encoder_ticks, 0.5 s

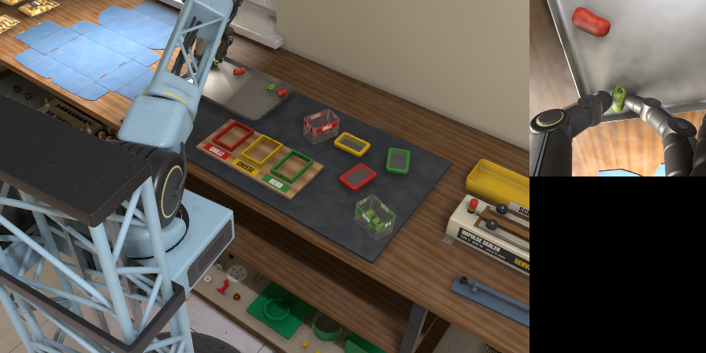R joints -15 73 31 52 -35 62 -118, 860 416 41, 1 -1 -100, -95 32 -1, 15, tips 0 -19 176, 30 119 162, 0 19 178, -30 120 161. Torso joints 488. Base. Camera -445 -563 1119, 61 37 -70, 52 -86 0
1875,2877,2400,2636,1654,2758,700,15,0,-19,176,30,119,162,0,19,178,-30,120,161,488,0,0,2048

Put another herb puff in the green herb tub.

1914,2775,2397,2748,1680,2751,772,0,0,-18,175,30,120,161,0,16,178,-30,120,160,488,0,0,2048
